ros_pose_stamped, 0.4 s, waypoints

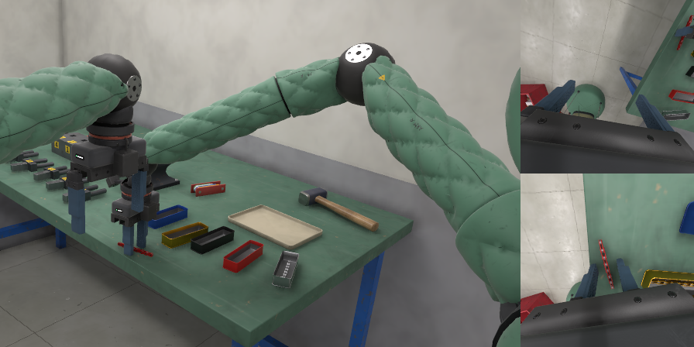R 890 -357 13, 0 0 -100, 13 -99 0, 34. L 727 -138 211, 0 0 -100, 0 -100 0, 110. Camera 171 356 540, 48 -82 -31, -84 -53 11
right_pose: {position: {x: 0.8895, y: -0.3570, z: 0.0128}, orientation: {x: -0.998, y: -0.066, z: -0.001, w: 0.000}}
right_gripper: {position: 0.0344}
left_pose: {position: {x: 0.7268, y: -0.1379, z: 0.2114}, orientation: {x: -1.000, y: 0.000, z: 0.001, w: 0.001}}
left_gripper: {position: 0.1100}

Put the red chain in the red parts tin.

right_pose: {position: {x: 0.8898, y: -0.3577, z: 0.0129}, orientation: {x: -0.998, y: -0.066, z: -0.001, w: 0.000}}
right_gripper: {position: 0.0033}
left_pose: {position: {x: 0.7266, y: -0.1375, z: 0.2108}, orientation: {x: -1.000, y: 0.000, z: 0.000, w: 0.001}}
